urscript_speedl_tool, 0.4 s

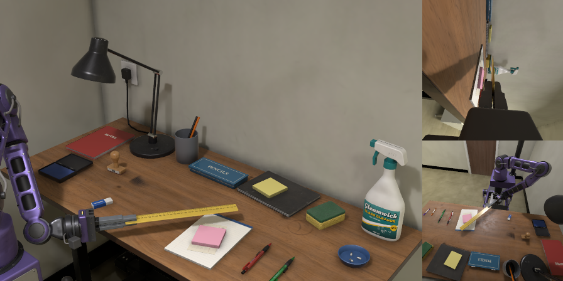R -227 856 1230, 97 3 23, 3 -100 1, 2. Camera 912, -1 45 89, 100 2 0

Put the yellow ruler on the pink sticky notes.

speedl(in_tool([-0.119, -0.028, 0.130, 0.05, -0.02, 0.01]), a=5)
rq_move(255)
